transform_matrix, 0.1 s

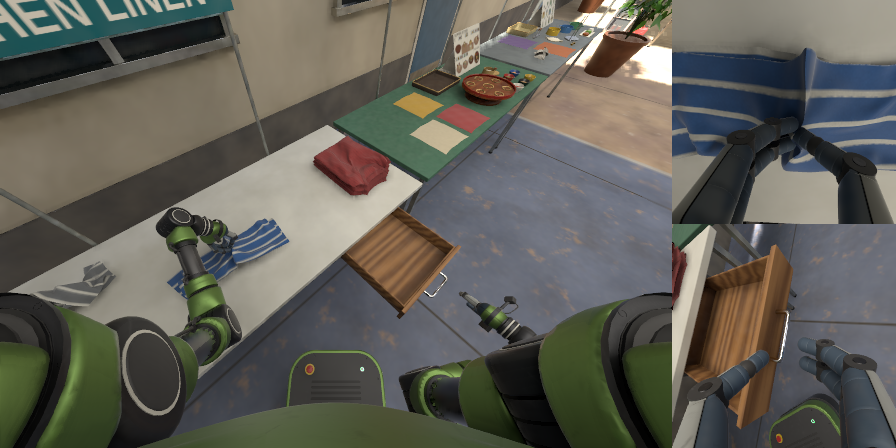R 340 -465 821, 68 8 -73, -44 -76 -48, 32, tips 0 -25 145, 12 23 147, -12 24 146. L 527 431 847, -2 3 -100, 62 -79 -4, 0, tips 0 18 142, 12 6 143, -12 7 143. Base. Head 0 55. Camera 105 0 1620, 57 0 -82, 0 -100 0
right matrix: 0.594 -0.435 0.677 0.340 -0.645 -0.760 0.078 -0.465 0.480 -0.483 -0.732 0.821; gripper: 0.032; thumb: 0.000 -0.025 0.145; index: 0.012 0.023 0.147; middle: -0.012 0.024 0.146
left matrix: 0.787 0.616 -0.024 0.527 0.617 -0.787 0.028 0.431 -0.002 -0.037 -0.999 0.847; gripper: 0.000; thumb: 0.000 0.018 0.142; index: 0.012 0.006 0.143; middle: -0.012 0.007 0.143
base: 0.000 0.000 0.000
head: 0.000 0.960

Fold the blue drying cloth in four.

right index: 0.012 0.024 0.147; middle: -0.012 0.023 0.147
left matrix: 0.787 0.617 -0.017 0.527 0.617 -0.787 0.021 0.431 -0.001 -0.027 -1.000 0.880; thumb: 0.000 -0.007 0.130; index: 0.012 0.024 0.132; middle: -0.012 0.023 0.132
head: -0.001 0.957
